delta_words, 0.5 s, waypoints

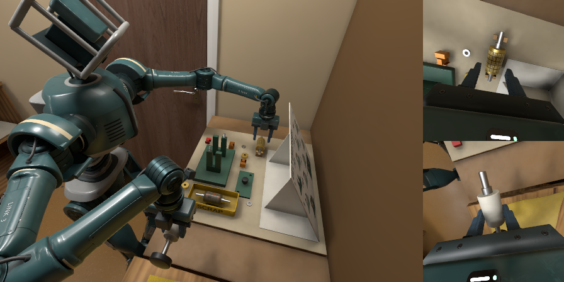R -88 539 303, 0 100 0, 96 0 -26, 39. L 244 627 806, 0 100 1, 97 0 -26, 53. Base. Camera 715, 1 63 78, 100 -2 0

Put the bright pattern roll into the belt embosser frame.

R up 1 tipaway 0 close 8 L right 2 down 42 tipaway 0
